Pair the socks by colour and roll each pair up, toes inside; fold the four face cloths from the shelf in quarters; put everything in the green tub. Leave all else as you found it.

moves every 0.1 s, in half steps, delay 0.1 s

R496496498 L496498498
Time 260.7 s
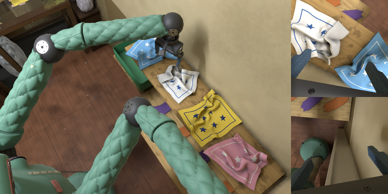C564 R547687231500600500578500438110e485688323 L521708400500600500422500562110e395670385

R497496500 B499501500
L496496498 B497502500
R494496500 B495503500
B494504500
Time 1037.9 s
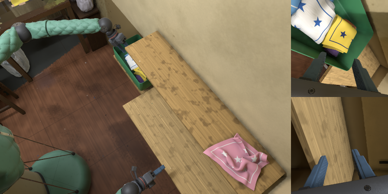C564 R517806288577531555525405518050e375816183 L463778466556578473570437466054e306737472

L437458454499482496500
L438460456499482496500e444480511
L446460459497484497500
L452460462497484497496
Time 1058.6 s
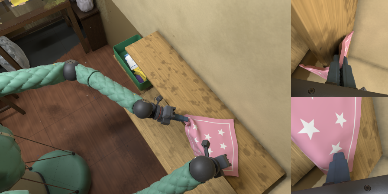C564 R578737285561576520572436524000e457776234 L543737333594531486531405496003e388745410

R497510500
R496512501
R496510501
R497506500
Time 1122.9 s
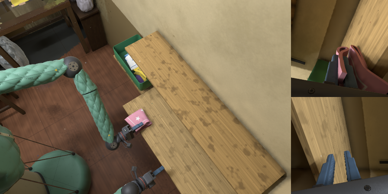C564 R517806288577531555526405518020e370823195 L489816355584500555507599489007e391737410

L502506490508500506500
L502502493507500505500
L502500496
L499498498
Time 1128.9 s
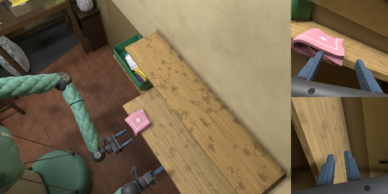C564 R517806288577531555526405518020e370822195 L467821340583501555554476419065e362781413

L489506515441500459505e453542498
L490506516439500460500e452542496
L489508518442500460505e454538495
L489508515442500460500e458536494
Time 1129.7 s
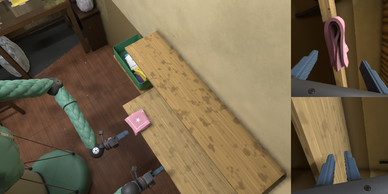C564 R517806288577531555526405518020e370822195 L464825346583500555518405474085e343797413

L496502511468500478505
L497502508477500483500
L501500507487500491500
L507500508493500495500
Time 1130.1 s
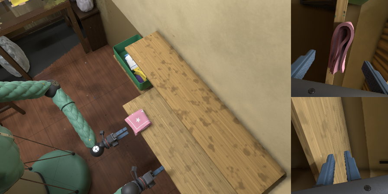C564 R517806288577531555526405518020e370823195 L464826349583500555502400497095e337801411

L516498513e514490501
L527496519
L534494524
L535498525
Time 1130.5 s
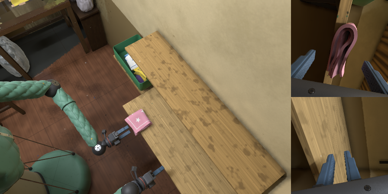C564 R517806288577531555526405518020e370822195 L468827352583500556500400500095e339799412

L535496525
L528496521
L517496514
hold
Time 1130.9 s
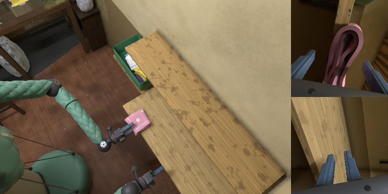C564 R517806288577531555526405518020e370822195 L475827356583500556500400500095e342798412

hold
L497498500
hold
L498496501500500500488
Le508494501
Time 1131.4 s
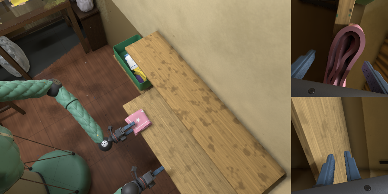C564 R517806288577531555526405518020e370822195 L476827357583500556500400500095e342798412

L497494500500500500476
L497492500
L497492500500500500486
L498490501
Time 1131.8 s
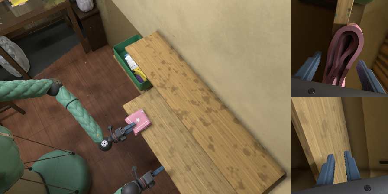C564 R517806288577531555526405518020e370822195 L476826357583500555500400500060e342797412

L497490500500500500488
L497488500
L497490500500500500488
L498492501
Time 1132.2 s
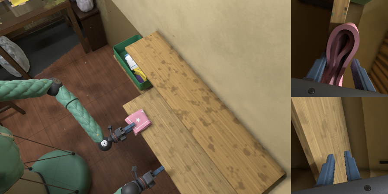C564 R517806288577531555526405518020e370822195 L476824357583500555500400500038e342797413

L498494501
hold
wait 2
L497496500500500500464
hold
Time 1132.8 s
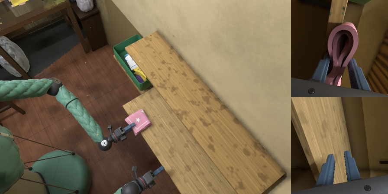C564 R517806288577531555526405518020e370822195 L476824357583500555500400500036e342797413

hold
hold
hold
hold
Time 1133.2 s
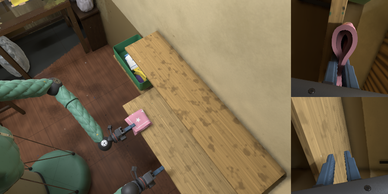C564 R517806288577531555526405518020e370822195 L476824357583501555501400500010e342797413

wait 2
L498492501
L497484503498500501500
L494474505495500504500
L492464507495500507500
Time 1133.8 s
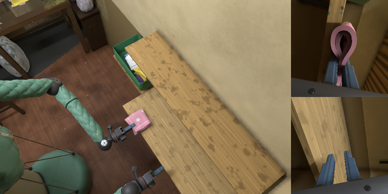C564 R517806288577531555526405518020e370822195 L476823357583502555501400501010e342797413

L492456507494500511500e503484519
L490452506492500512500e503482521
L489446509491500513500e503482521
L488448510491500513500e500484521
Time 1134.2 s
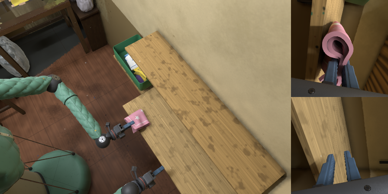C564 R517806288577531555526405518020e370822195 L474814358583512555510401506010e341793419

L486444512489500515500e503482521
L486446512489500515500
L486450515490500516500
L485458516490500516500
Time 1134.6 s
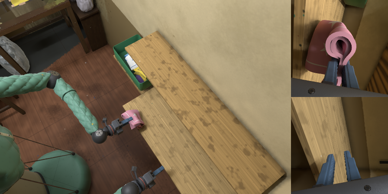C564 R517806288577531555526405518020e370823195 L472804360581523554519403513010e341790423

L483462523490500516500
L479464528487502516500
L476464539489504518500e483474538
L468464552487504519500e475466551
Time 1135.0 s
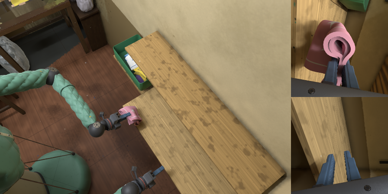C564 R517806288577531555526405518020e370822195 L469796366578537550531407521010e338786430

L464464563487506522500
L461468568487508522500
L459466575487510522500
L454466585486512523500
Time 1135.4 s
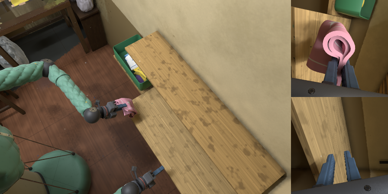C564 R517806288577531555526405518020e370822195 L461789379574553543546415526010e329777443

L454468587487512525500e438440572
L452468591488514523500e437434571
L452470591490514522500e434434565
L454474590491516521500
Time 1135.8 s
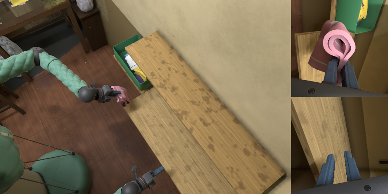C564 R517806288577531555526405518020e370822195 L453783395568566532559425528010e318768454

L460472588491516521500
L462476588493516519500
L467478581495516515500
L470482579496518514500
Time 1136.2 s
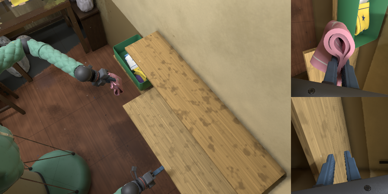C564 R516806288577531555526405518020e370822195 L445778414561576521572435525010e304755465

L478484569498518510500
L485486563498518507500
L495490555500520503500
L505490554501522502500
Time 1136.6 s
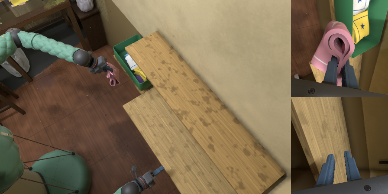C564 R516806288577531555525405518020e370822195 L440775430558581510579441515010e291745471

L514492556502524499500
L523492560502528499500
L528492566502530499500
L533492566502530499500
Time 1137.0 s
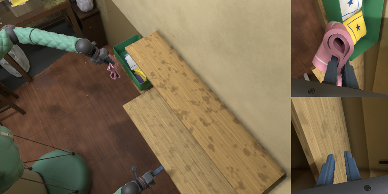C564 R516806288577531555526405518020e370822195 L443774441559581502580441503010e289742473

L536492564500532497500
L541492563500534497500
L542492561500532497500
L543492556502532496500
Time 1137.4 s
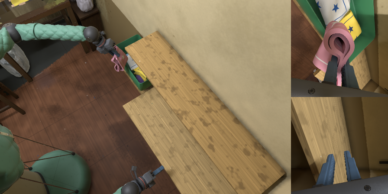C564 R516806289577531555526405518020e370822195 L451773456559580487578440485010e293740473

L542492548500530494500
L539494543499530496500e562500489
L534496534499526496500e560502487
L533494527500524494500
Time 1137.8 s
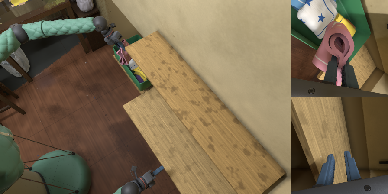C564 R516806289577531555526405518020e370822195 L462773468556578472570437467010e306739471

L530498516499522493500
L533500508496522490500
L534508500492522488500
L536512496490522485500
